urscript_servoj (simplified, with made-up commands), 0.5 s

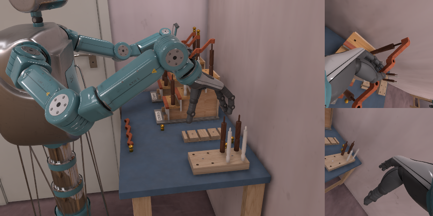R joints 63 57 -26 76 71 -83 -11, 548 -459 1257, 5 2 -100, 96 26 6, 96, tips 15 -12 123, 21 106 124, 4 106 125. L joints 65 11 28 43 41 -89 47, 662 253 1235, 9 -99 -9, -76 -13 63, 8, tips 15 -33 124, 23 -57 125, 6 -55 125. Torso joints 471. Base. Camera 346 -1124 1597, 10 90 -42, 99 -13 -4
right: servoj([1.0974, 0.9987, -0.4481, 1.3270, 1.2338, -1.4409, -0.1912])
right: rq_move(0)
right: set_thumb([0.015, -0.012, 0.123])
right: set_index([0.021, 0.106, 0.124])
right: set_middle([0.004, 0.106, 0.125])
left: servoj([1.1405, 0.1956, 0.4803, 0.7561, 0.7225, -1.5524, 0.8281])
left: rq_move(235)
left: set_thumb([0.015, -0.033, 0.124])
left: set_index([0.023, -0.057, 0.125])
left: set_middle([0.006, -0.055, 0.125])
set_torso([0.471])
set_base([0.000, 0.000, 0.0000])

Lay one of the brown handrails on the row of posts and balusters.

left: servoj([1.1095, 0.1938, 0.5041, 0.7250, 0.7571, -1.4917, 0.7250])
left: rq_move(255)
left: set_thumb([0.014, -0.049, 0.119])
left: set_index([0.023, -0.050, 0.122])
left: set_middle([0.006, -0.046, 0.120])
